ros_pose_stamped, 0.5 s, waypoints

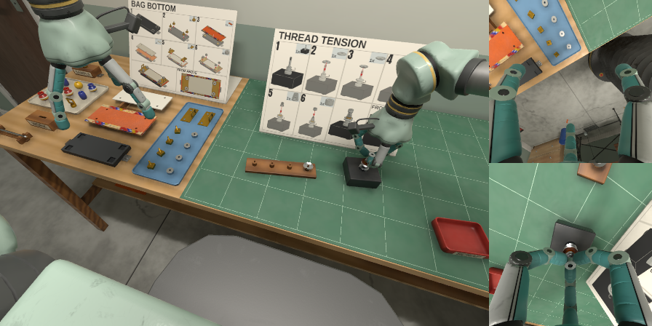R 571 -153 881, 0 0 -100, 100 -3 0, 11, tips 0 -14 132, 12 6 133, -12 6 133. L 360 379 1070, 0 0 -100, 0 -100 0, 142, tips 0 82 147, 71 -41 147, -71 -41 147. Base. Camera 99 26 1332, 60 20 -77, 32 -95 0
right_pose: {position: {x: 0.5714, y: -0.1533, z: 0.8811}, orientation: {x: 0.716, y: 0.698, z: -0.002, w: 0.000}}
right_gripper: {position: 0.0114}
right_thumb: {thumb_x: 0.0000, thumb_y: -0.0141, thumb_z: 0.1323}
right_index: {index_x: 0.0120, index_y: 0.0063, index_z: 0.1330}
right_middle: {middle_x: -0.0117, middle_y: 0.0064, middle_z: 0.1329}
left_pose: {position: {x: 0.3603, y: 0.3788, z: 1.0703}, orientation: {x: 1.000, y: 0.000, z: -0.001, w: 0.001}}
left_gripper: {position: 0.1421}
left_thumb: {thumb_x: 0.0000, thumb_y: 0.0820, thumb_z: 0.1466}
left_index: {index_x: 0.0711, index_y: -0.0410, index_z: 0.1465}
left_middle: {middle_x: -0.0711, middle_y: -0.0410, middle_z: 0.1465}
base: {forward: 0.0000, left: 0.0000, turn_left: 0.000}

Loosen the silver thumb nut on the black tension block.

right_pose: {position: {x: 0.5698, y: -0.1540, z: 0.8830}, orientation: {x: 0.956, y: 0.292, z: -0.003, w: 0.001}}
right_gripper: {position: 0.0202}
right_thumb: {thumb_x: 0.0000, thumb_y: -0.0176, thumb_z: 0.1318}
right_index: {index_x: 0.0160, index_y: 0.0090, index_z: 0.1331}
right_middle: {middle_x: -0.0164, middle_y: 0.0085, middle_z: 0.1329}
left_pose: {position: {x: 0.3603, y: 0.3785, z: 1.0704}, orientation: {x: 1.000, y: 0.000, z: -0.001, w: 0.001}}
